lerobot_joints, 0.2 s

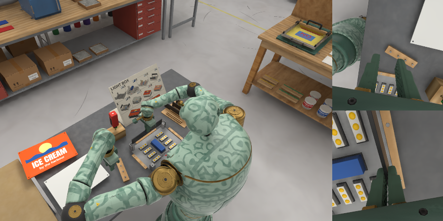R joints 85 18 -105 80 -121 84 -50, 494 -77 89, 0 0 -100, 100 0 0, 4. L joints 115 76 -98 135 141 -117 8, 320 308 307, 0 1 -100, 100 0 0, 25. Torso joints 393. Base. Camera -228 554 1305, 46 -51 -73, -70 -71 5
{"right_j1.pos": 84.8, "right_j2.pos": 17.8, "right_j3.pos": -104.8, "right_j4.pos": 79.7, "right_j5.pos": -120.6, "right_j6.pos": 83.9, "right_j7.pos": -49.8, "right_grip.pos": 4, "left_j1.pos": 115.2, "left_j2.pos": 75.7, "left_j3.pos": -98.4, "left_j4.pos": 134.7, "left_j5.pos": 140.7, "left_j6.pos": -116.8, "left_j7.pos": 8.4, "left_grip.pos": 23, "t1.pos": 393.4, "forward.pos": 0.0, "left.pos": 0.0, "turn_left.pos": 0.0}

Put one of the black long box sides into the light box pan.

{"right_j1.pos": 84.3, "right_j2.pos": 17.5, "right_j3.pos": -104.9, "right_j4.pos": 79.1, "right_j5.pos": -120.8, "right_j6.pos": 83.5, "right_j7.pos": -49.9, "right_grip.pos": 0, "left_j1.pos": 115.2, "left_j2.pos": 75.7, "left_j3.pos": -98.4, "left_j4.pos": 134.7, "left_j5.pos": 140.7, "left_j6.pos": -116.8, "left_j7.pos": 8.4, "left_grip.pos": 23, "t1.pos": 393.4, "forward.pos": -0.1, "left.pos": -0.1, "turn_left.pos": 0.0}
